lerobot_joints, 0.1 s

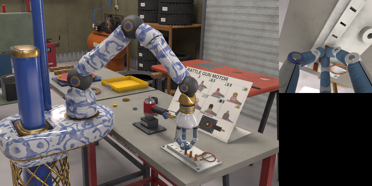R joints 45 41 -16 96 15 45 -69, 332 -413 64, 0 0 -100, 100 1 0, 2, tips 0 -10 147, 7 4 147, -8 4 147. Torso joints 588. Base. Camera -423 -1263 637, 51 81 -30, 85 -53 0
{"j1.pos": 45.5, "j2.pos": 40.9, "j3.pos": -15.5, "j4.pos": 96.2, "j5.pos": 14.8, "j6.pos": 45.0, "j7.pos": -68.7, "grip.pos": 2, "thumb_x.pos": 0.0, "thumb_y.pos": -9.9, "thumb_z.pos": 146.8, "index_x.pos": 7.3, "index_y.pos": 4.0, "index_z.pos": 146.9, "middle_x.pos": -8.0, "middle_y.pos": 4.2, "middle_z.pos": 146.8, "t1.pos": 588.1, "forward.pos": 0.0, "left.pos": 0.0, "turn_left.pos": 0.0}

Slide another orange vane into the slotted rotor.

{"j1.pos": 44.4, "j2.pos": 35.9, "j3.pos": -15.8, "j4.pos": 98.6, "j5.pos": 13.2, "j6.pos": 45.5, "j7.pos": -69.6, "grip.pos": 0, "thumb_x.pos": 0.0, "thumb_y.pos": -9.8, "thumb_z.pos": 146.7, "index_x.pos": 1.5, "index_y.pos": 3.4, "index_z.pos": 144.6, "middle_x.pos": -2.9, "middle_y.pos": 3.4, "middle_z.pos": 144.5, "t1.pos": 588.2, "forward.pos": 0.1, "left.pos": 0.0, "turn_left.pos": 0.0}
